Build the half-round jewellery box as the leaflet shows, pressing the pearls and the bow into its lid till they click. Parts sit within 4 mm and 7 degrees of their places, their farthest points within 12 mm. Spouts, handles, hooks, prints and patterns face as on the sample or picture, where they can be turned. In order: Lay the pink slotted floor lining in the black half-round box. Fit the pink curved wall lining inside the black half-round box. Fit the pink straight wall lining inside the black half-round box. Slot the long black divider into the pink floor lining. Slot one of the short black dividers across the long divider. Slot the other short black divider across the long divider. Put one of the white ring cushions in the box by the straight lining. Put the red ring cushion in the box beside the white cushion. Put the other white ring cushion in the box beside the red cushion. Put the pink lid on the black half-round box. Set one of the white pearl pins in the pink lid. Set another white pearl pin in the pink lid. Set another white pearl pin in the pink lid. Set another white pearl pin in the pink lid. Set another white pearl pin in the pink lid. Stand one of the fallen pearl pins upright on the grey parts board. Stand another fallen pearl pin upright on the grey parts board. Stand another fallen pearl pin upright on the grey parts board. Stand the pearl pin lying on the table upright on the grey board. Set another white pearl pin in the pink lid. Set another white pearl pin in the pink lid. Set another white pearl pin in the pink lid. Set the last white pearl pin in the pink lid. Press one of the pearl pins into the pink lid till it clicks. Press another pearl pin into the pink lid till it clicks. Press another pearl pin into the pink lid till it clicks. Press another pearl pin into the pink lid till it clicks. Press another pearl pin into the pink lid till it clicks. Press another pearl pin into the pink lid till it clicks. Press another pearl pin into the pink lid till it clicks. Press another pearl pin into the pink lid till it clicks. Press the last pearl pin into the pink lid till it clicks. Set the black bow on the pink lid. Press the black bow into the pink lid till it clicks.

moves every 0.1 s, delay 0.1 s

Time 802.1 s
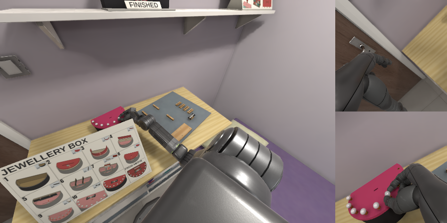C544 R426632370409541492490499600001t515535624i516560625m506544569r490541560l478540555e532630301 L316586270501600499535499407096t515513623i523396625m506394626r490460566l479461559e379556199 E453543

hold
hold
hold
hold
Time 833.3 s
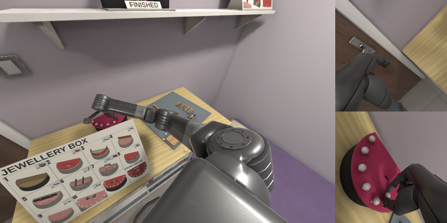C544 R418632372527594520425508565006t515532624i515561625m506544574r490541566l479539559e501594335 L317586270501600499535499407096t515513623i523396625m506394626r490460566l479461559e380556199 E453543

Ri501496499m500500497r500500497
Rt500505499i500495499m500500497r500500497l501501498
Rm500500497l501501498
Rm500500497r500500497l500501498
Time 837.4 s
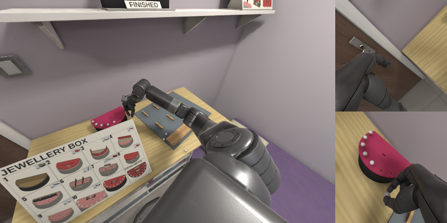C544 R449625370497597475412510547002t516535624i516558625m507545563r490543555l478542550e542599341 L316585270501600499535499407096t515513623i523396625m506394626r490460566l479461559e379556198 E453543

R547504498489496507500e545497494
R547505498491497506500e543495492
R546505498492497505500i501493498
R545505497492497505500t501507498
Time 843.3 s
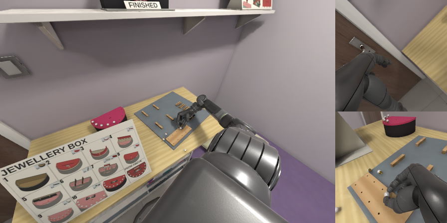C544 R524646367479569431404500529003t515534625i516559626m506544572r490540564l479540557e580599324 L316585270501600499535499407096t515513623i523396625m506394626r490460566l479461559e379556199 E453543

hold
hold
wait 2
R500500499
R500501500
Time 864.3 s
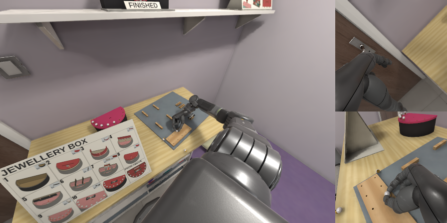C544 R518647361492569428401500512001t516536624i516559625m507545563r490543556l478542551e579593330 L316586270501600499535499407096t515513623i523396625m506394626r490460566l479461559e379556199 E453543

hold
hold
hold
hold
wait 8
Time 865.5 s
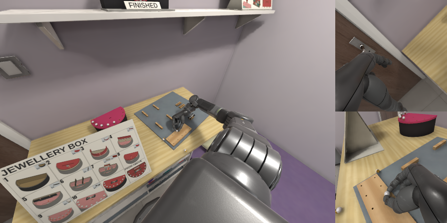C544 R518647362492569428401500511001t516536624i516559625m507545563r490543556l478542551e579593330 L316586270501600499535499407096t515513623i523396625m506394626r490460566l479461559e379556199 E453543

Rt500506498i501492497
hold
hold
hold
hold
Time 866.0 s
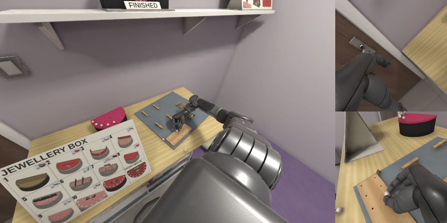C544 R518647362492569428401500511001t516535624i516558625m507545563r490543556l478542551e579593330 L316586270501600499535499407096t515513623i523396625m506394626r490460566l479461559e379556199 E453543

hold
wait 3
R500500500
R501500501
R501499501t500505499i500497500
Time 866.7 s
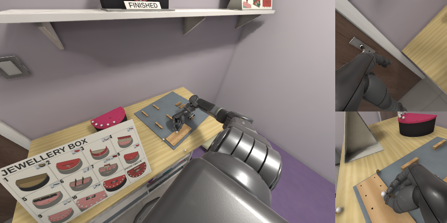C544 R518648362492569428401500511000t516539623i517553623m507545563r490543556l478542551e578593330 L316586270501600499535499407096t515513623i523396625m506394626r490460566l479461559e379556199 E453543

R501499501i500499500
Rt499495502i499506502m499499511r500497510l501497509
R500500499t499494502i499506502m500499508r500497507l501498506
hold
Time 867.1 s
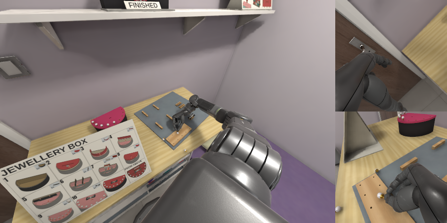C544 R518648362492569428401500511000t516538623i516556624m506544568r490541561l478540555e578593331 L316586270501600499535499407096t515513623i523396625m506394626r490460566l479461559e379556199 E453543

Rm500500502r500500502l500500502
Rm500500502r500500502l500499502
Rt500499500r500500502
Rm500500502r500500502
Rl501500501
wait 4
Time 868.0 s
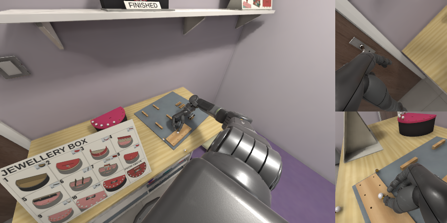C544 R518648362492569428401500511002t515534625i516559625m507544574r490540566l479539560e578593331 L316586270501600499535499407096t515513623i523396625m506394626r490460566l479461559e379556199 E453543

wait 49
R500494499502500500500t500498500i499503500
R501490498504500499500t500496500i499505500
R501491497510501498500
R501494495515502497500
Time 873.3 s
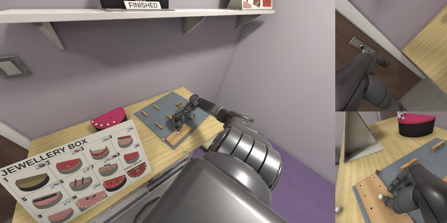C544 R518646362492571430401500511005t515532624i515561625m507544574r490540566l479539560e580592330 L316586270501600499535499407096t515513623i523396625m506394626r490460566l479461559e379556199 E453543

R500496494518503496500i500501500
R500496494519503496500
R500496494519502496500
R500497494519502496500
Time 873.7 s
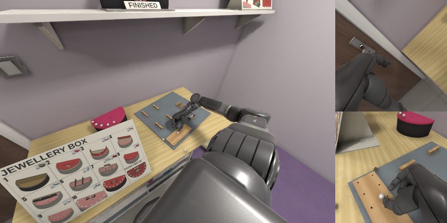C544 R518645361494586449401502515008t515530624i515564625m507544574r490540566l479539560e590583326 L316586270501600499535499407096t515513623i523396625m506394626r490460566l479461559e379556199 E453543

R500497493519502496500
R500498493519502495500
R500498493519502495500
R500498494518502495500
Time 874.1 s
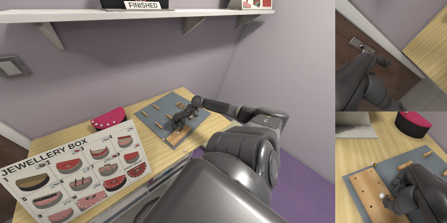C544 R518645360499597474402504519009t515530624i515564625m507544574r490540566l479539560e598578320 L316586270501600499535499407096t515513623i523396625m506394626r490460566l479461559e379556199 E453543

R500499494518502495500
R499500494519502496500e509506481
R499501494520502496500e507518475
R500502494519502496500
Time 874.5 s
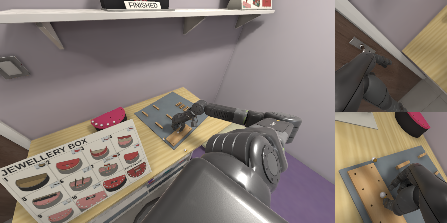C544 R518645359505600500403505523009t515530624i515564625m507544574r490540566l479539560e602578314 L316586270501600499535499407096t515513623i523396625m506394626r490460566l479461559e379556199 E453543

R500502494519502496500
R500502495520502495500
R500502495520502495500
R500503495519502495500
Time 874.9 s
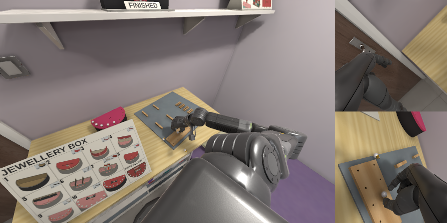C544 R518646358510596527404503527009t515530624i515564625m507544574r490540566l479539560e604586303 L316586270501600499535499407096t515513623i523396625m506394626r490460566l479461559e379556199 E453543

R500503495519502495500
R500503496518502495500
R500501497515502496500
R500500498510501497500
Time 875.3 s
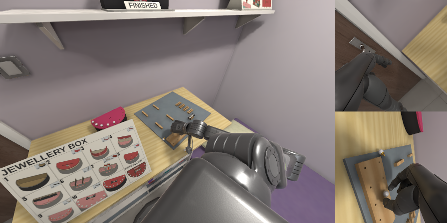C544 R519647357518583552405502531009t515530624i515564625m507544574r490540566l479539560e601600287 L316586270501600499535499407096t515513623i523396625m506394626r490460566l479461559e379556199 E453543

R500500499505501498500
R500501500502500499500
R500500500501500500500
hold
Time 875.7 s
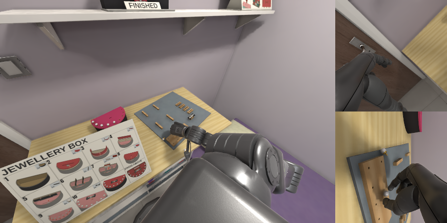C544 R518647357521579558405502532009t515530624i515564625m507544574r490540566l479539560e600602285 L316586270501600499535499407096t515513623i523396625m506394626r490460566l479461559e379556199 E453543

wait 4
R500500501
hold
R500500501
hold
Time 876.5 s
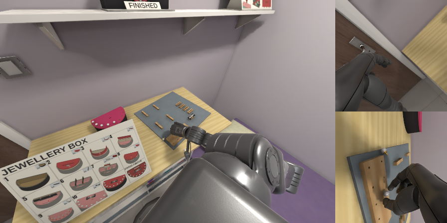C544 R519647357520579558405501532009t515530624i515564625m507544574r490540566l479539560e599602284 L316586270501600499535499407096t515513623i523396625m506394626r490460566l479461559e379556199 E453543

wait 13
R500501500
R499502499
hold
R500501499
hold
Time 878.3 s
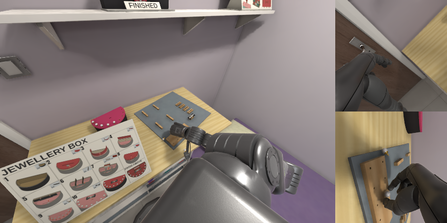C544 R518648357520579558405501532009t515530624i515564625m507544574r490540566l479539560e599603284 L316586270501600499535499407096t515513623i523396625m506394626r490460566l479461559e379556199 E453543

hold
hold
Rt500503500i500498500
hold
Rt501507498i501493498m500500498r500500498l500500498
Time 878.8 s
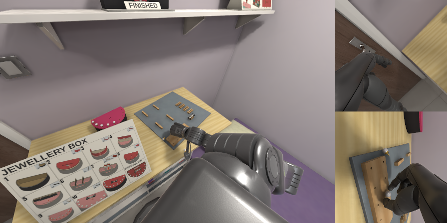C544 R518648356520579558405501532008t515531624i515564625m507544574r490540566l479539560e599603284 L316586270501600499535499407096t515513623i523396625m506394626r490460566l479461559e379556199 E453543

Rt501509497i502491497m500500497r500500497l500500497
Ri501492498m500500497l501500497
Rm500500497r500500497l501500497
Rt500506499m500500497r500500497
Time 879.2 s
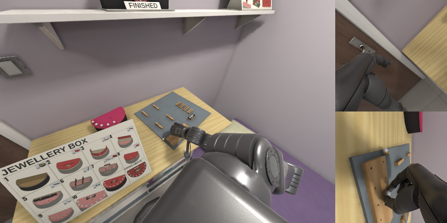C544 R518648356520579558405501532001t516535623i516559624m507544572r490540563l479539557e599603284 L316586270501600499535499407096t515513623i523396625m506394626r490460566l479461559e379556199 E453543

Rm500500497l500500498
Rm500500497r500500497l500500498
hold
Rt501507498i501493498m500500497r500501497l500501498
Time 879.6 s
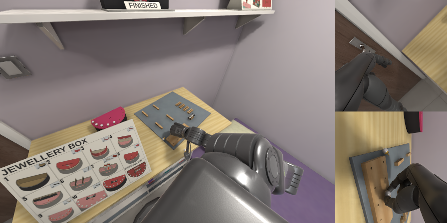C544 R518648356520579558405501532002t515535624i516559625m507544568r490540560l479539554e599603284 L316586270501600499535499407096t515513623i523396625m506394626r490460566l479461559e379556199 E453543

hold
Rm500500497l500501498
Rr499501498l500501499
hold
Rm500501499l500501499
R500496501
R500491501r500502499
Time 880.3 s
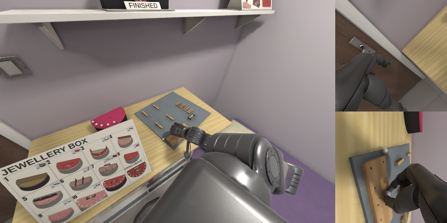C544 R518648356520579558405501532002t515535624i516559625m507544564r490542556l478541551e599603284 L316586270501600499535499407096t515513623i523396625m506394626r490460566l479461559e379556199 E453543

R500489502495499501500
R500491503489498503500
R500493504484498504500
R501496505482498505500
